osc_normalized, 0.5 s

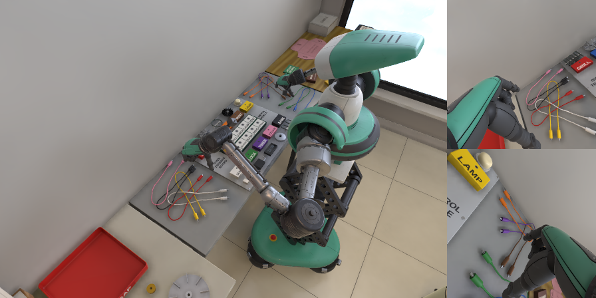R 376 -373 924, -5 -43 -90, 99 -16 2, 71, tips 15 -12 123, 15 104 124, 6 43 75, -10 40 66, -21 39 59. L 349 452 1134, 0 0 -100, -100 0 0, 71, tips 15 12 123, 15 -104 124, 6 -43 75, -10 -40 66, -21 -39 60. Base. Camera -98 951 1942, 37 -55 -75, -83 -56 0

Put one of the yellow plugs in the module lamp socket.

[-0.018, -0.008, -0.007, -0.003, 0.005, -0.004, -0.46, 0.000, 0.000, 0.000, 0.000, -0.008, 0.001, 0.000, 0.000, 0.000, 0.000, 0.000, 0.000, 0.000, 0.000, 0.000, 0.000, 0.000, 0.000, 0.000, 0.000, 0.000, -0.46, 0.000, 0.000, 0.000, -0.005, 0.009, 0.001, 0.000, 0.000, 0.000, 0.000, 0.000, 0.000, 0.000, 0.000, 0.000, 0.000, 0.000, 0.000]
